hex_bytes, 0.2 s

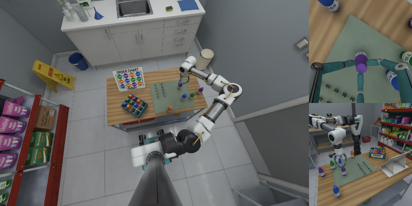R 278 935 599, 0 100 0, 21 0 -98, 31, tips 0 -22 199, 19 12 200, -18 11 200. Base. Camera 1855, 0 93 37, 100 0 0

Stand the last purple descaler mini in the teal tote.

7FD807820800800800E108008298007E87F080081E7EF800800800800
